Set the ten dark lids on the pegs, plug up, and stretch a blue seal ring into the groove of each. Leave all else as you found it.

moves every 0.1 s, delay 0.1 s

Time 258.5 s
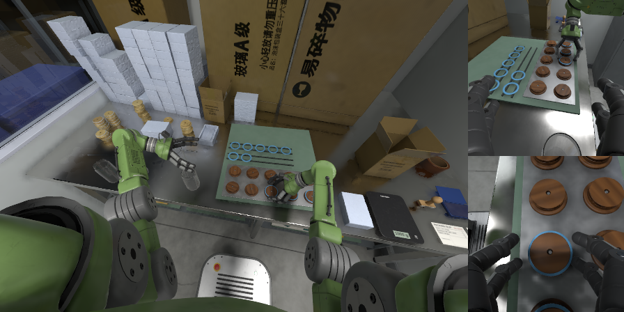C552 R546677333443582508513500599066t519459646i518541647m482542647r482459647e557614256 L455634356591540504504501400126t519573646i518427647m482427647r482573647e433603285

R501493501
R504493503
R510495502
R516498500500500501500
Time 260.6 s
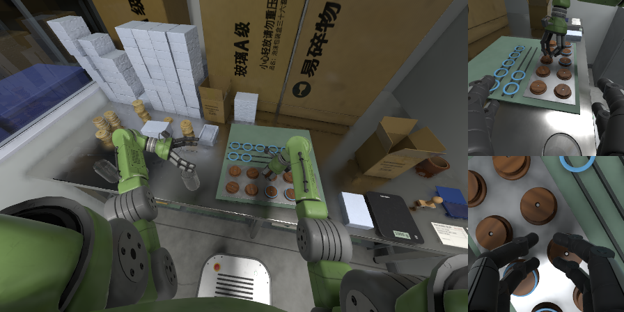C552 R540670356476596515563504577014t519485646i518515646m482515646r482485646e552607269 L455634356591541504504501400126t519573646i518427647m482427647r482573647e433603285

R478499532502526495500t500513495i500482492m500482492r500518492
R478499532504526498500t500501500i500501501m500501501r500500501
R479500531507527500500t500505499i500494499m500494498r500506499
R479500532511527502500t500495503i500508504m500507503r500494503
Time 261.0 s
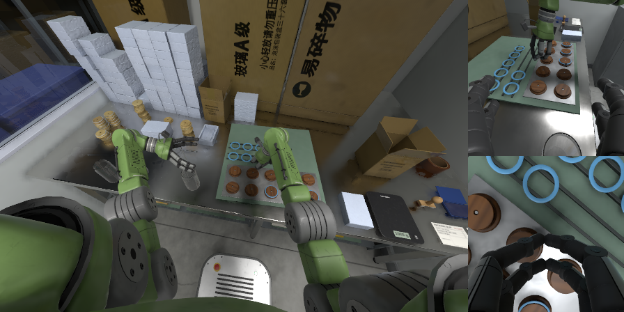C552 R531670370490597522587498549000t519492644i518505642m482506643r482493643e546605279 L455634356591540504504501400126t519573646i518427647m482427647r482573647e433603285

R479502531513527503500
R480501531514527503500r500495502
R480501531514527504500
R481501529514525504500
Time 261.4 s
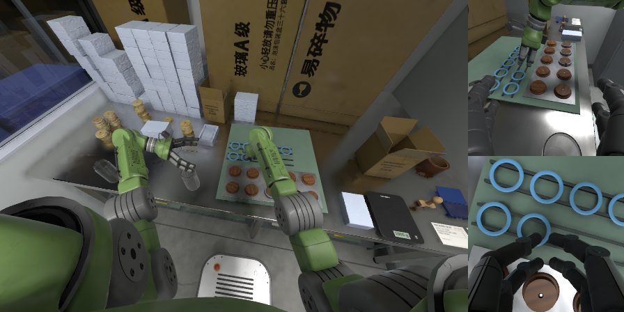C552 R522670384499592539599496512009t519487647i518512646m482512646r482488646e540606284 L455634356591540504504501400126t519573646i518427647m482427647r482573647e433603285

R488501518509516502500
R496500506504507501500
hold
hold
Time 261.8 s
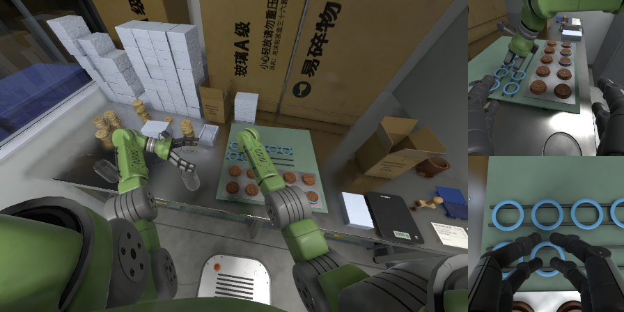C552 R517670392507587549599500487010t519487647i518513646m482513646r482488646e535606287 L455634356591540504504500400126t519573646i518427647m482427647r482573647e434603284

hold
hold
R501500500
R502500500
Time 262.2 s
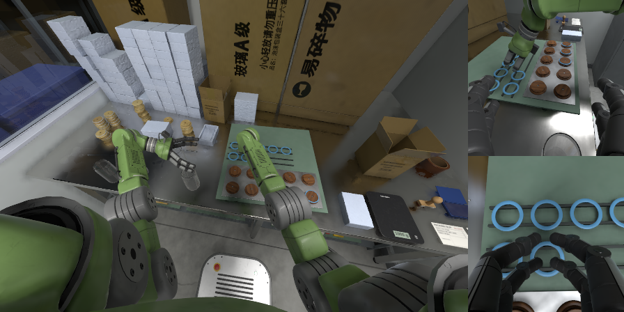C552 R517670392506586550599500487010t519487647i518513646m482513646r482488646e535606287 L455634356591540504504501400126t519573646i518427647m482427647r482573647e433603285

hold
hold
hold
R501512498
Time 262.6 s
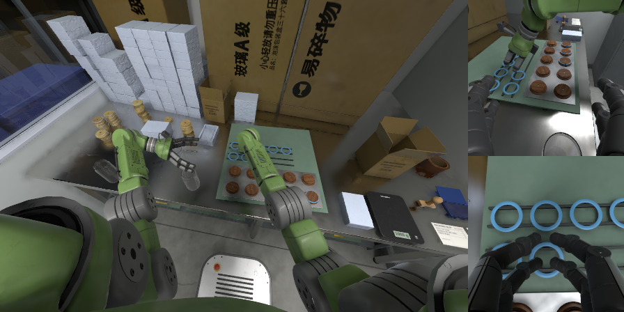C552 R518670393506586550599500487010t519487647i518513646m482513646r482488646e535606287 L455634356591540504504501400126t519573646i518427647m482427647r482573647e433603285

R501525498
R501528498
R501520499
R501511499
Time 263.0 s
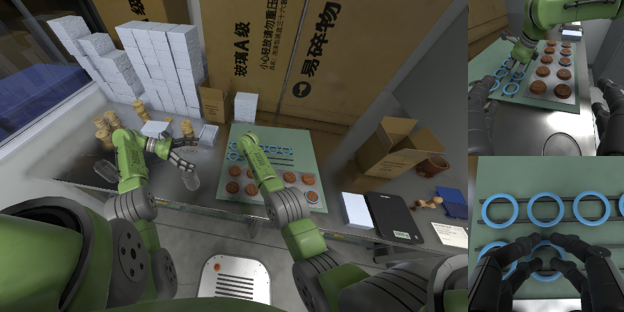C552 R518678392507587550599500487010t519487647i518513646m482513646r482488646e535609288 L455634356591540504504501400126t519573646i518427647m482427647r482573647e434603285

hold
hold
hold
Rt500497500i500503501m500504501r500495501
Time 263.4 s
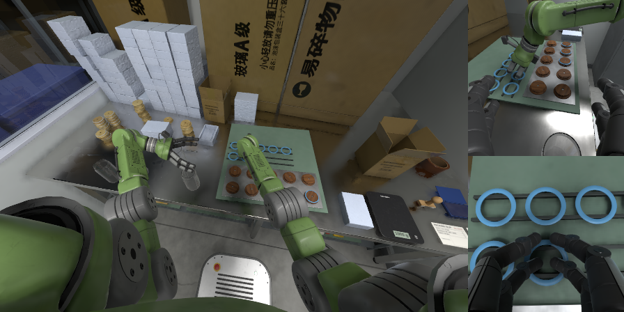C552 R518681393506586550599500487010t519487647i518513646m482512646r482488646e535610289 L455634356591540504504501400126t519573646i518427647m482427647r482573647e434603285

Rt500495500i500505501m500507501r500492501
Ri500505500m500508501r500491501
Rm500509501r500491501
Rr500493501
Rm500506501r500494501
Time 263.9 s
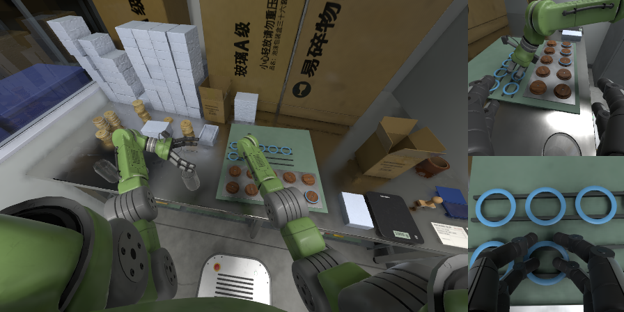C552 R518681393506586550599500487019t519482647i518517647m482517646r482483646e535610289 L455634356591540504504501400126t519573646i518427647m482427647r482573647e433603285

Rt500497500i500503500m500508501r500492501
Rt500495500i500505500m500510501r500490501
Rm500510501
hold
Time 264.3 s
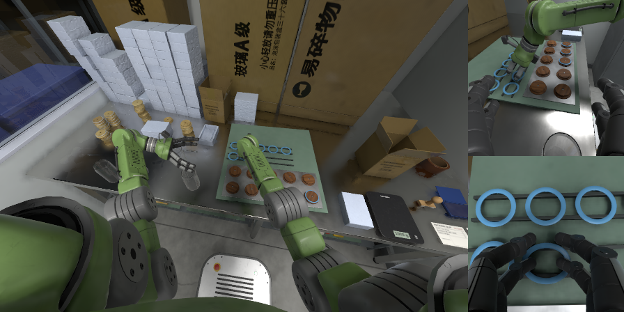C552 R518681393506586550599500487025t519480647i518520646m482522646r482477646e535610289 L455634356591540504504501400126t519573646i518427647m482427647r482573647e433603285

Rt500497500i500503500m500508500r500493500
Ri500503500r500493500
Rt500497500i500504500m500507501r500492500
Rt500497500m500507501r500493501
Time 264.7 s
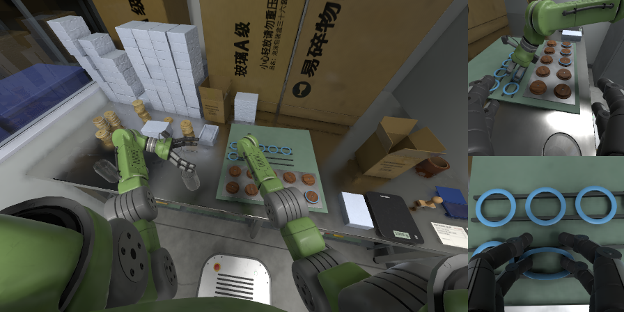C552 R518681393506586550599500487032t519476647i518524646m482528646r482473646e535610289 L455634356591540504504501400126t519573646i518427647m482427647r482573647e433603285

Rt500496500i500504500m500508501r500492501
Rt500496500i500504500m500509501r500493501
R501501498t500497500i500504500m500509501r500492501
Rt500496500i500504500m500510501r500491501
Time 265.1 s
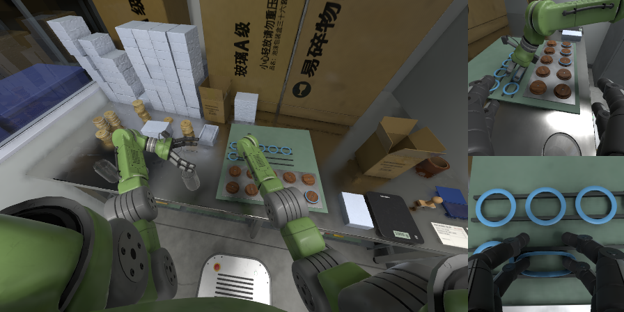C552 R518681393506586550599500487041t519471647i518528647m482530646r482469646e535610289 L455634356591540504504501400126t519573646i518427647m482427647r482573647e434603285

hold
hold
R501500499t500498500i500502500m500509501r500492501
R501498499i500502500
R501494499t500497500i500503500m500510501r500490500
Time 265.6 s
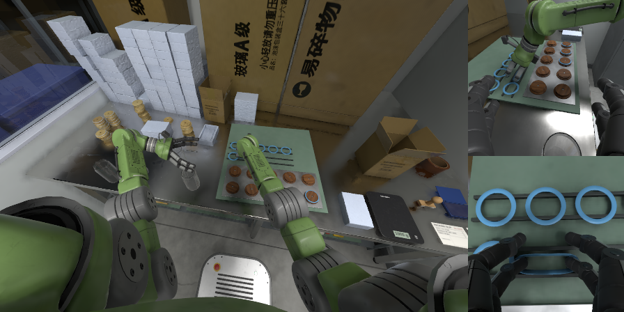C552 R518681393506586550599500487049t519467647i518532647m482534646r482466647e535610289 L455634356591540504504501400126t519573646i518427647m482427647r482573647e434603285

R501489499i500503500m500509500
R500484497500498500500t500497500i500503500m500509500r500491500
R499480487499490499500t500497500i500504500m500509500r500490500
R498478476498481499500
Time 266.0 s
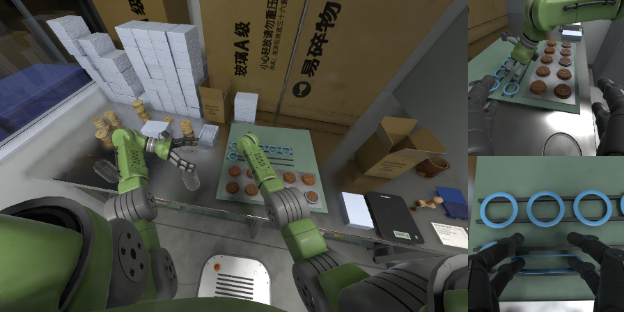C552 R518677392506586550599500488055t519465647i518535647m482538647r482463647e535609288 L455634356591540504504500400126t519573646i518427647m482427647r482573647e433603285

R498485465496471499500
R497494458495464499500m500508499
R496500454494460498500
R495501454493459496500m500507499r500493500
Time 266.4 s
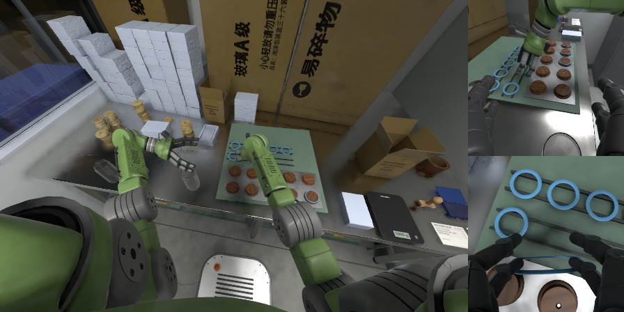C552 R516671380490589545597498525060t519462647i518538647m482539647r482461647e541610276 L455634356591540504504501400126t519573646i518427647m482427647r482573647e433603285

R495502454492460493500
R494503454491461491500m500506500r500494500
R494503454491461489500
R494503454490461487500m500506501
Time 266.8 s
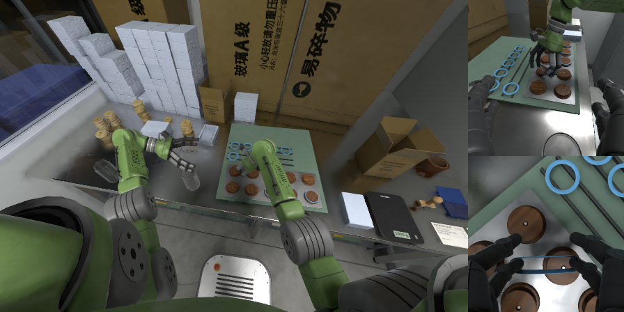C552 R513672360478594526568496573060t519462647i518538647m482539646r482461647e543610268 L455634356591540504504500400126t519573646i518427647m482427647r482573647e433603285

R494504453490462486500m500505501
R494504457491465486500r500495500
R497503472494478491500
R499501488497491496500
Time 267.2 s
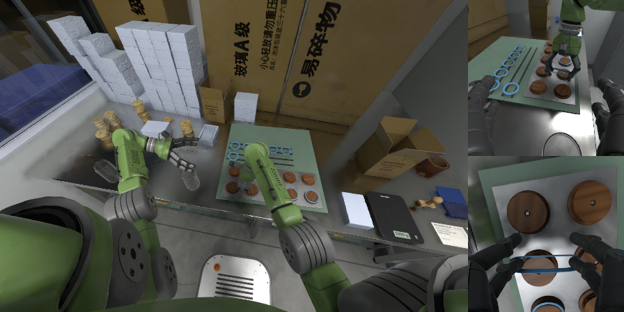C552 R511674342488599505521497598060t519462647i518538647m482539647r482461646e541608265 L455634356591540504504501400126t519573646i518427647m482427647r482573647e433603285

R501500497498498499500
Rm500505501
Rr500495501
Rr500496501
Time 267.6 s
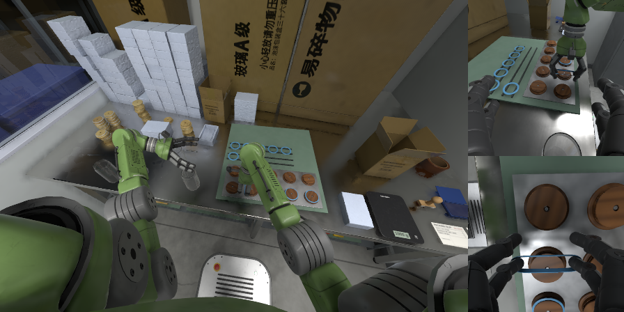C552 R511674339492600501512500599060t519462647i518538647m482539647r482461646e541607265 L455634356591540504504500400126t519573646i518427647m482427647r482573647e433603285

R500500499m500505500
R499505500
R498512500500501501500r500495500
R499515500
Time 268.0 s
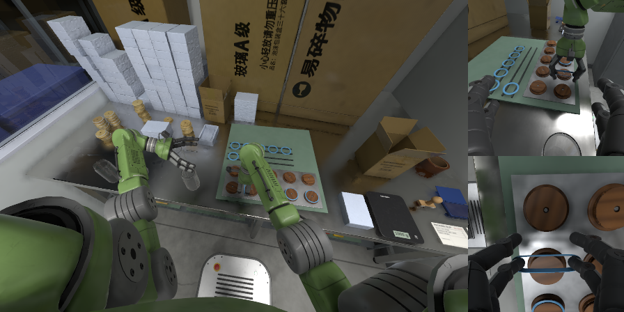C552 R510675339492600501512500599060t519462647i518538647m482538647r482462647e541608265 L455634356591540504504501400126t519573646i518427647m482427647r482573647e433603285

R501515499
R503509499
R505503498r500494500
R507499498501500501500m500506499
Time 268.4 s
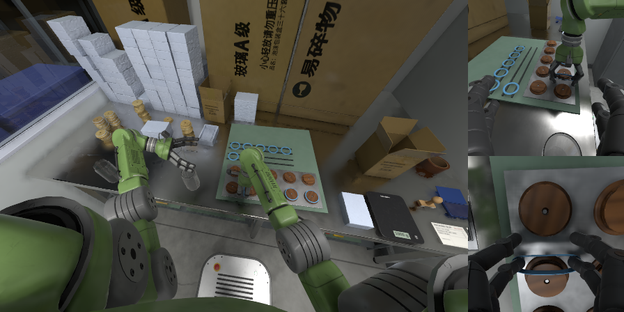C552 R510681339491600501513500599060t519462647i518538647m482538647r482463647e540610266 L455634356591540504504501400126t519573646i518427647m482427647r482573647e433603285

R508497498501500502500
R508497498
R509497498500500502500m500506500
R511498498500500503500
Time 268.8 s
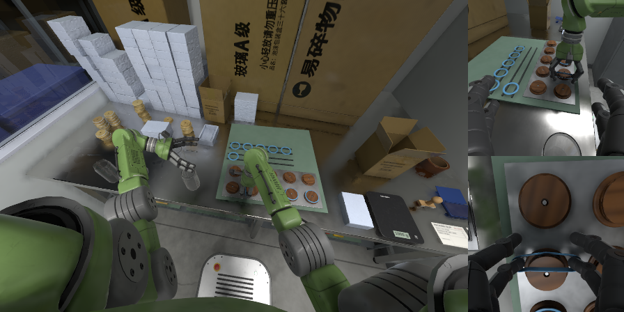C552 R513680339489599502513500599060t519462647i518538647m482538646r482462647e542610264 L455634356591540504504501400126t519573646i518427647m482427647r482573647e433603285

R512498498
R512498497501500503500m500506501
R513498497501500504500
R514497497501500504500r500494500
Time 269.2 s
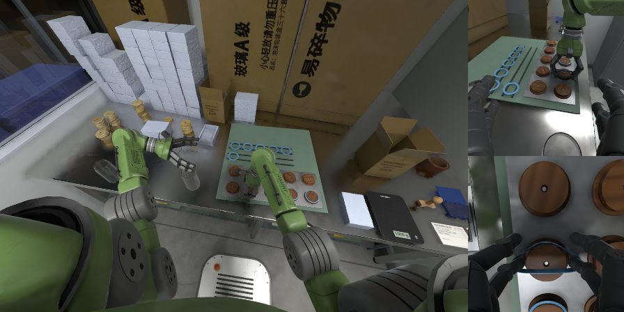C552 R517679338484599502513500599060t519462647i518538647m482538646r482462647e544610262 L455634356591540504504500400126t519573646i518427647m482427647r482573647e433603285

R514497497500500503500
R515497497500500503500
R514496498501500504500r500493500
R514495497501500505500
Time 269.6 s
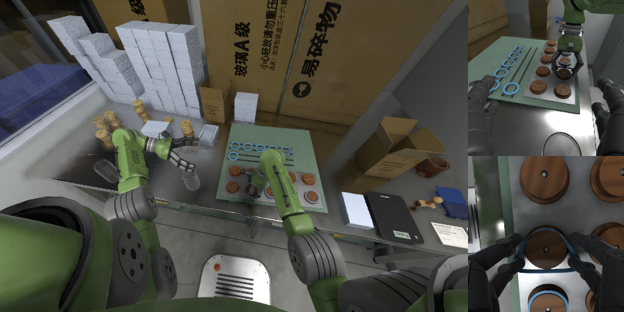C552 R523678338479598503513500599060t519462647i518538647m482538647r482463647e547610260 L455634356591540504504500400126t519573646i518427647m482427647r482573647e434603285

R513494497501500506500
R511496497501500507500
R508496499501500507500m500507500
R506497499501500506500
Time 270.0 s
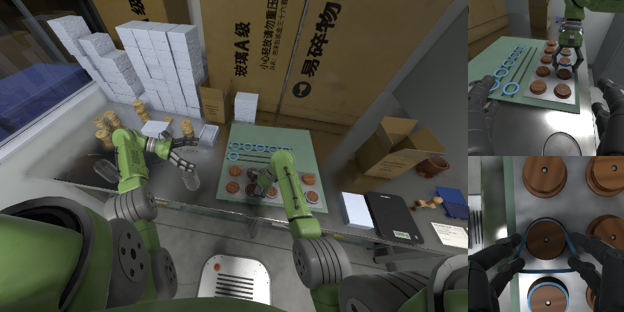C552 R526676337470595505513499599060t519462647i518538647m482538647r482463647e549610257 L455634356591540504504501400126t519573646i518427647m482427647r482573647e434603285

R505497499501500506500
R505497499501500507500r500492500
R505497499501500507500
R505498499501499508500
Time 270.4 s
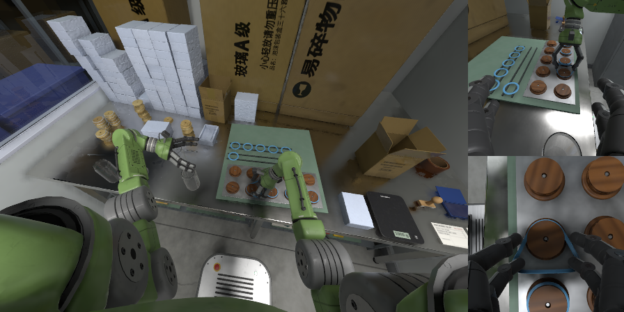C552 R527675337460592506513500599060t519462647i518538647m482538647r482462647e551611257 L455634356591540504504500400126t519573646i518427647m482427647r482573647e434603285

R506498498501500510500
R508498498502500514500
R510499498502500516500m500508500
R509499498502500512500
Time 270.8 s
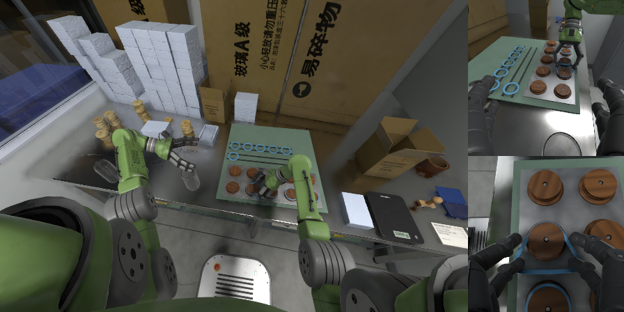C552 R528675337445583507513500599060t519462647i518538647m482538647r482462647e553612256 L455634356591540504504500400126t519573646i518427647m482427647r482573647e434603285

hold
R503499499500500501500
hold
hold
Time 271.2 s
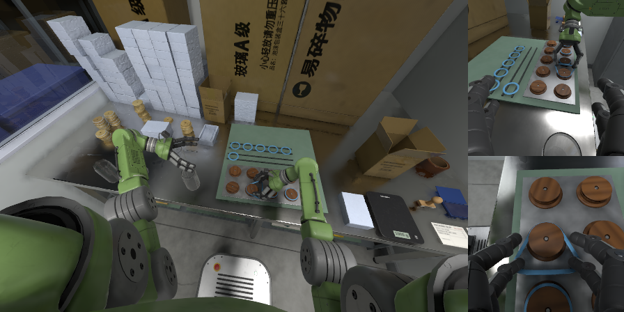C552 R528675337438578508513500599060t519462647i518538647m482539647r482461647e554613257 L455634356591540504504501400126t519573646i518427647m482427647r482573647e434603285

R502499499m500499500r500501500
Rm500495500r500505500
Rm500494500r500506500
R499499499
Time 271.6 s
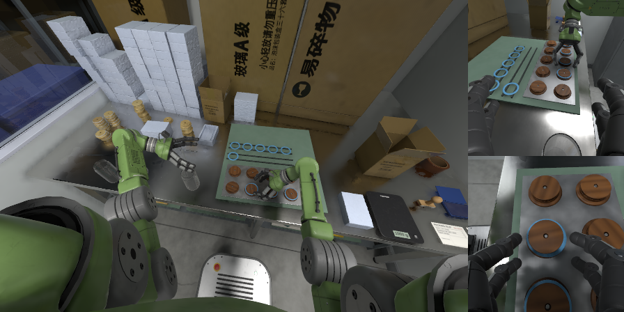C552 R529675337439579508513500599060t519462647i518538647m482541647r482459647e554612257 L455634356591540504504501400126t519573646i518427647m482427647r482573647e433603285

R499499499
hold
Rm500499500
hold
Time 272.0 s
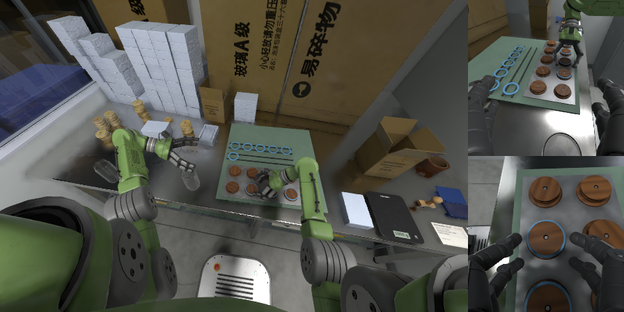C552 R528675337439579508513500599060t519462647i518538647m482539647r482461647e554612257 L455634356591540504504501400126t519573646i518427647m482427647r482573647e433603285

R499496500500501499500t500505500i500496500m500496500r500504500
R497488505499504498500t500510500i500490500m500490500r500510500
R493484512497509495500t500512500i500488500m500488500r500512500
R486487522494516490500t500512500i500488500m500488500r500512500
R482494528492522487500t500512500i500488500m500487500r500512500
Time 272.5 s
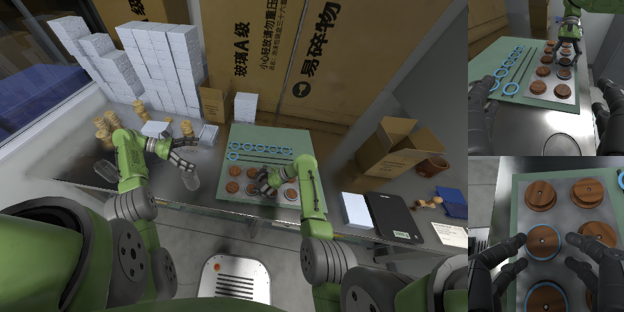C552 R527671340442581510519501598044t519471647i518531647m482531647r482469647e553611257 L455634356591540504504501400126t519573646i518427647m482427647r482573647e433603285

R480497532492524486500t500512500i500488500m500487500r500512500
R481498533492524486500t500506500i500489500m500489500r500511500
R480498533493525486500t500505500i500495500m500494500r500506500
R480497533495526487500t500502499i500498499m500497499r500503499
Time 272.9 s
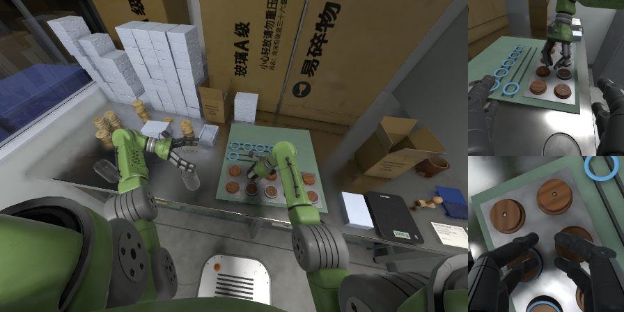C552 R520670353463592515550506586016t519485647i518517647m482517647r482482647e548607266 L455634356591540504504501400126t519573646i518427647m482427647r482573647e433603285

R481498533497526490500t500508497i500491496m500490496r500509496
R481498533499526493500t500502499i500498499m500497499r500503499
R482499533502527495500t500505498i500492497m500492497r500508497
R482499533505528498500t500507498i500489496m500489496r500511496
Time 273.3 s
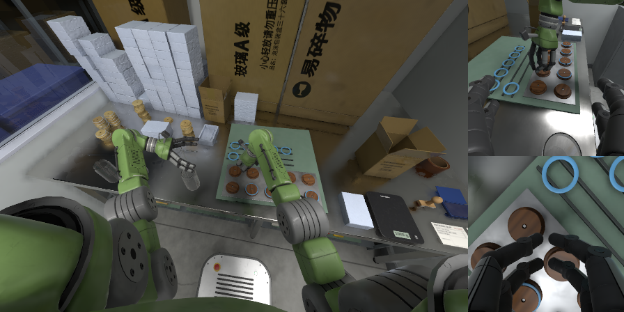C552 R512670367484597518578502562004t519490645i518510644m482509645r482490645e540603280 L455634356591540504504501400126t519573646i518427647m482427647r482573647e433603285

R483501531508527500500t500497502i500503502m500504502r500497502
R483501530511527502500
R484501530513527503500
R485501531514527503500
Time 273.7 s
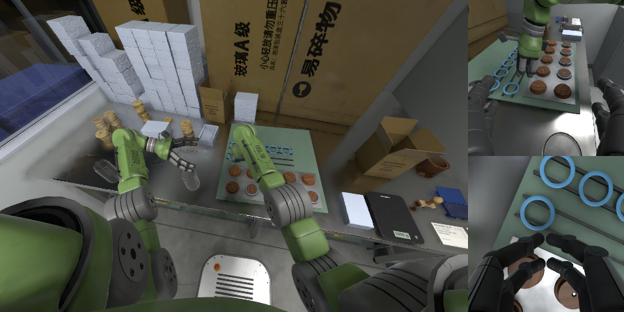C552 R505670380495595531596497527005t519489646i518510645m482510646r482490646e533601288 L455634356591540504504501400126t519573646i518427647m482427647r482573647e434603285

R484501530514526503500
R487501525512522503500
R493500514508513502500
R499500503503504501500
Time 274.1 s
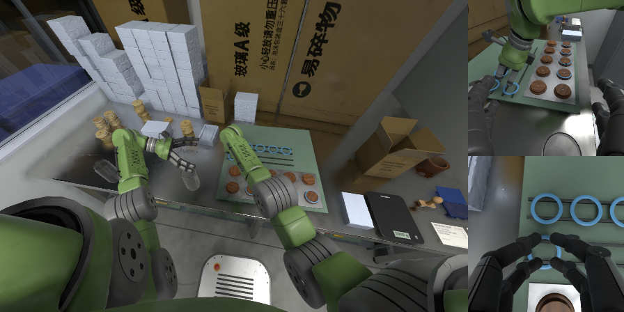C552 R498670394505588548600499491010t519487647i518513646m482513647r482487647e526601294 L455634356591540504504501400126t519573646i518427647m482427647r482573647e434603285

hold
hold
hold
hold
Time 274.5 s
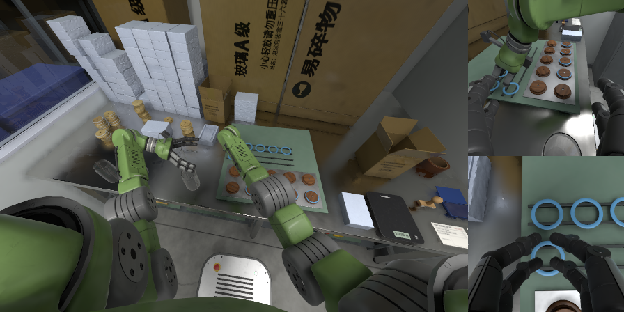C552 R498670395506587550599500487010t519487647i518513646m482513647r482487647e525601294 L455634356591540504504501400126t519573646i518427647m482427647r482573647e434603285

R502500500
hold
hold
hold
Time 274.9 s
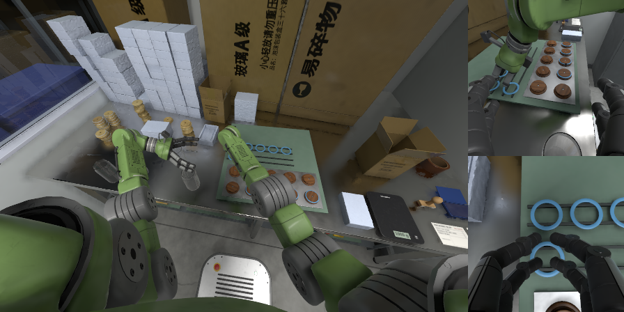C552 R498671395506587550599500487010t519487647i518513646m482513647r482487647e525601294 L455634356591540504504500400126t519573646i518427647m482427647r482573647e434603285

R502512499
R502524499
R502527499
R501520499
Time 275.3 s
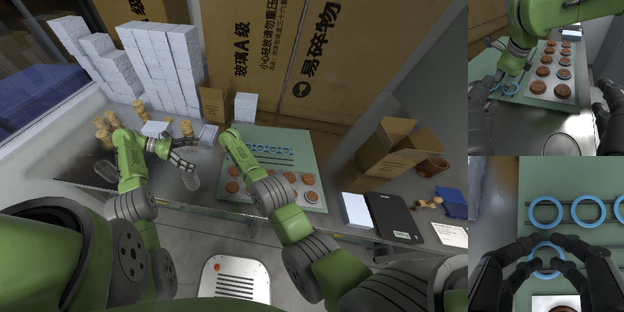C552 R498676395506587549599500487010t519487647i518513646m482513647r482487647e525603295 L455634356591540504504501400126t519573646i518427647m482427647r482573647e434603285

R501510499
R501503498
hold
hold
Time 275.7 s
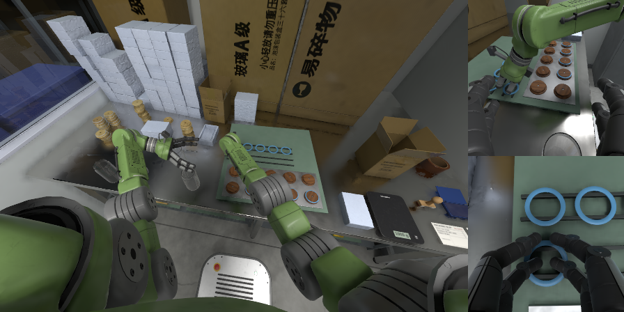C552 R499681395506587550599500487010t519487647i518513646m482513647r482487647e525604296 L455634356591540504504501400126t519573646i518427647m482427647r482573647e434603285

Rt500498500i500502500m500503500r500497500
Rt500495500i500505500m500507500r500493500 L501499499
Rm500508500r500492500
Rm500508501r500492501
Rm500507501r500494501
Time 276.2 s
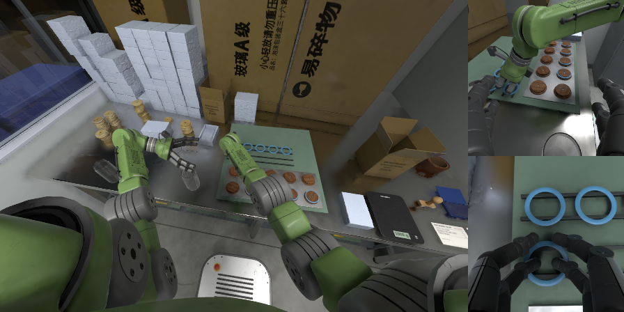C552 R499681395506587550599500487017t519483647i518516646m482516646r482484646e525605296 L455634356591540504504501400126t519573646i518427647m482427647r482573647e434603285

Rr500495501
Rt500497500i500503500m500507501r500493501
Rt500495500i500505500m500509501r500491501
Rm500509501
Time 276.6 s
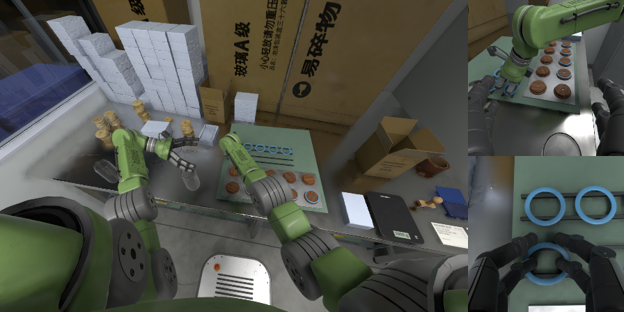C552 R499681395506587550599500487021t519482647i518518646m482520646r482480646e525605296 L455634356591540504504501400126t519573646i518427647m482427647r482573647e434603285

Rr500493500
Rt500497499i500503500m500507500r500493500
Ri500503500m500507500
Rt500497500i500504500m500508501r500494501
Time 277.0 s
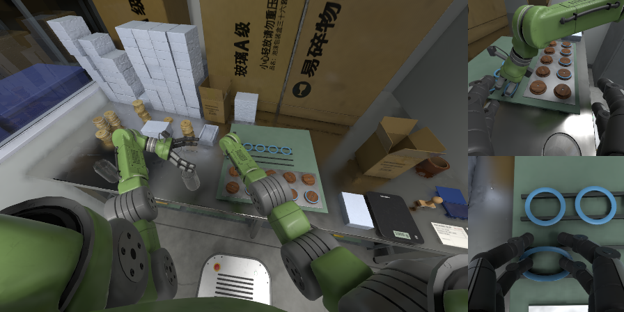C552 R499681395506587550599500487030t519477647i518523647m482525646r482473646e525604296 L455634356591540504504501400126t519573646i518427647m482427647r482573647e434603285

Rt500497500i500504500m500507501r500494501
Rt500495501i500505500m500508501r500492501
Rm500508501
Rt500496500i500503500m500508501r500492500
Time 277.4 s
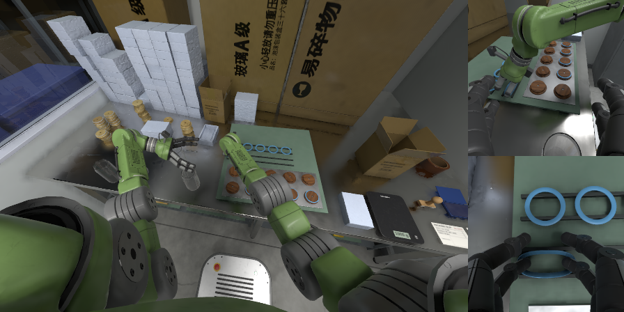C552 R499681395506587550599500487039t519473646i518527647m482530646r482470646e525605296 L455634356591540504504501400126t519573646i518427647m482427647r482573647e434603285

Rt500497500i500503500m500509501r500492500
Rm500509501
R501500498
Rt500497500i500503500m500511501r500494501
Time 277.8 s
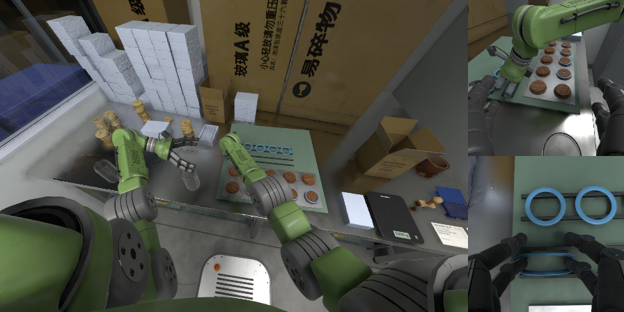C552 R499681395506587550599500487047t519469647i518531647m482532646r482466646e525604296 L455634356591540504504501400126t519573646i518427647m482427647r482573647e434603285

R501497498
R501494498t500497500i500503500m500511501r500493501
R501488499t500497500i500503500m500510500r500493500
R500484497500499500500t500497500i500503500m500510500r500492500
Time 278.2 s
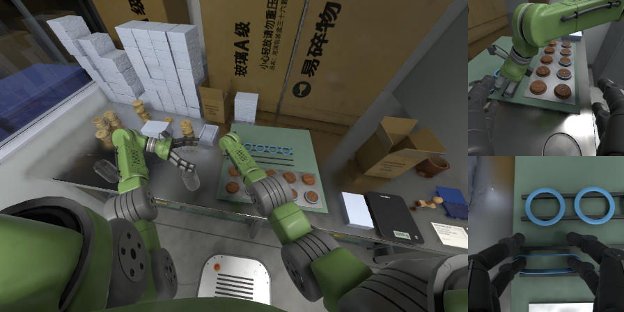C552 R499680395506587550599500487052t519466647i518534647m482537647r482464647e525604295 L455634356591540504504501400126t519573646i518427647m482427647r482573647e434603284

R498479489499491500500t500497500i500504500m500510499r500491500
R496479477498481499500r500491500
R495485465497471499500r500491500
R493494457496463499500m500507500
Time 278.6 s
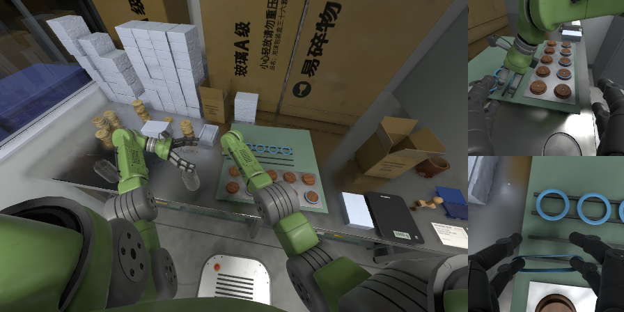C552 R497672389498587549600499505059t519463647i518537647m482540646r482462646e528604289 L455634356591540504504500400126t519573646i518427647m482427647r482573647e434603284

R492499455494460497500m500506500
R491501455493460496500m500505500
R489502455492460493500
R489503454492460491500m500505501
